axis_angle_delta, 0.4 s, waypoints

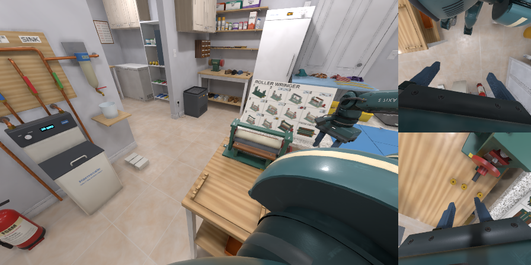R 105 -724 173, 1 -1 -100, 92 -39 1, 45. L 260 124 447, 0 0 -100, 0 100 0, 110. Base. Head -39 34. Camera 98 -55 542, 64 -51 -57, -62 -78 0

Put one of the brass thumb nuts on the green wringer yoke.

right position: -0.1 0.0 -15.9; rotation: 0.19 0.98 -0.01 0.7
left position: 0.0 0.0 0.0
base: 0.0 0.0 0.0
